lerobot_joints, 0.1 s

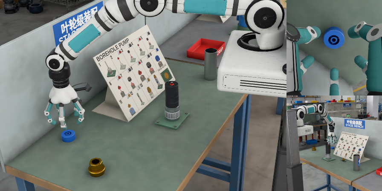R joints -10 76 52 0 52 -60, 747 128 90, 0 0 -100, 33 94 0, 83, tips 0 -49 146, 47 -15 146, 29 40 146, -29 40 147, -47 -15 147. Torso joints 867. Base. Camera 14 1334 951, 28 -82 -49, -95 -30 -5
{"j1.pos": -10.5, "j2.pos": 76.0, "j3.pos": 51.9, "j4.pos": 0.2, "j5.pos": 51.8, "j6.pos": -60.4, "grip.pos": 52, "thumb_x.pos": 0.0, "thumb_y.pos": -49.4, "thumb_z.pos": 146.3, "index_x.pos": 46.9, "index_y.pos": -15.1, "index_z.pos": 146.4, "middle_x.pos": 28.9, "middle_y.pos": 39.9, "middle_z.pos": 146.3, "ring_x.pos": -28.9, "ring_y.pos": 40.1, "ring_z.pos": 146.6, "little_x.pos": -46.8, "little_y.pos": -15.2, "little_z.pos": 146.7, "t1.pos": 867.4, "forward.pos": 0.0, "left.pos": 0.0, "turn_left.pos": 0.0}

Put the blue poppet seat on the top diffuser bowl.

{"j1.pos": -10.5, "j2.pos": 77.0, "j3.pos": 50.1, "j4.pos": 0.2, "j5.pos": 52.4, "j6.pos": -60.2, "grip.pos": 52, "thumb_x.pos": 0.0, "thumb_y.pos": -49.7, "thumb_z.pos": 146.4, "index_x.pos": 47.2, "index_y.pos": -15.2, "index_z.pos": 146.5, "middle_x.pos": 29.0, "middle_y.pos": 40.3, "middle_z.pos": 146.3, "ring_x.pos": -29.0, "ring_y.pos": 40.4, "ring_z.pos": 146.7, "little_x.pos": -47.2, "little_y.pos": -15.8, "little_z.pos": 146.7, "t1.pos": 867.4, "forward.pos": 0.0, "left.pos": -0.1, "turn_left.pos": 0.0}
